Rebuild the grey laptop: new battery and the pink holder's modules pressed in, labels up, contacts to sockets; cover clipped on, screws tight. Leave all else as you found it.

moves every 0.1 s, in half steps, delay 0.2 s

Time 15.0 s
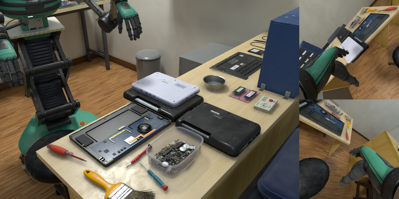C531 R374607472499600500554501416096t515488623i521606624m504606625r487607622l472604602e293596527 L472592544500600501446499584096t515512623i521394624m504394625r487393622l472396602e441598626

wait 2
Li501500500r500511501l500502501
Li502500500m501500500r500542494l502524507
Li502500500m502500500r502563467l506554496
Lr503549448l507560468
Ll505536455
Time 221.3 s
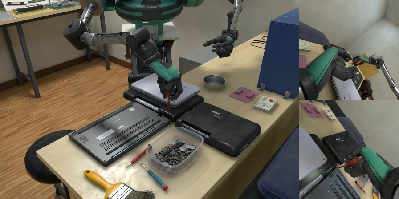C531 R514617448498600494592500462010t516533624i524557625m506558625r490543556l478541551e428580510 L558594508410500456456500590042t515482624i523425626m506425625r490460566l479461560e615562624

R499506502
R499502502
hold
hold
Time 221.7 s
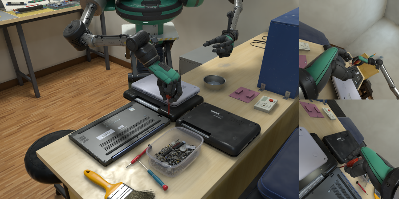C531 R514619448499600495592499462010t516533624i524557625m506558625r490543556l478541551e428581511 L558595508410500456456500590042t515482624i523425626m506425625r490460566l479461560e615562624

Re492484494
Re484466487
Re483456483
R500500500501500498500e483452483
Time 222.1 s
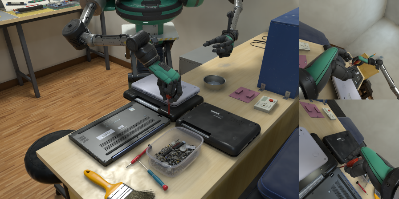C531 R514619448499600495592499462010t516533624i524557625m506558625r490543556l478541551e427580510 L558595508410500456456500590042t515482624i523425626m506425625r490460566l479461560e615562624

Re486452486
R499500502e490452487
Re493456489
hold
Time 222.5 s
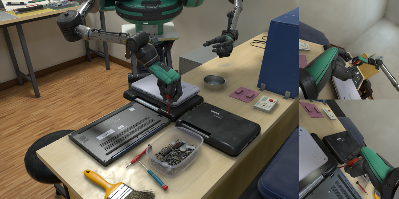C531 R515619448499600495592499462010t516533624i524557625m506558625r490543556l478541551e424570507 L558594508410500456456500590042t515482624i523425626m506425625r490460566l479461560e615562624

hold
hold
R500500500500464500500
R498502499500428500500
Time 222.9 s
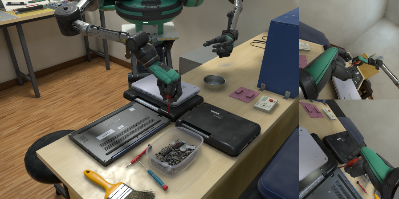C531 R514619448499600495592499462010t516533624i524557625m506558625r490543556l478541551e423564506 L558595508410500456456500590042t515482624i523425626m506425625r490460566l479461560e615562624

R500502497500410500500
R501502498500408500500
R503500500501436498500
R502498501501472498500
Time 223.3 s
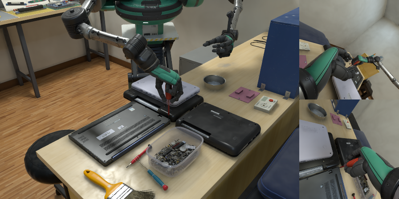C531 R514620448501600496599499511010t516533624i524557625m506558625r490543556l478541551e430567504 L558595508410500456456500590042t515482624i523425626m506425625r490460566l479461560e615562624

R499498502
hold
R500500500499500502500
R498506499
